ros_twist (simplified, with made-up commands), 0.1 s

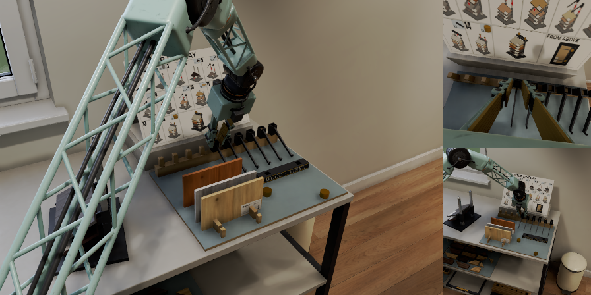R 732 -699 98, 43 0 -90, 0 -100 0, 29. Base. Camera -311 -94 809, 73 -44 -53, -50 -86 2

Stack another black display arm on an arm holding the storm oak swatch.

twist: {linear: {x: 0.017, y: -0.003, z: -0.033}, angular: {x: 0.00, y: 0.00, z: 0.00}}
gripper: {position: 0.029}
cmd_vel: {linear: {x: 0.000, y: 0.000}, angular: {z: 0.00}}
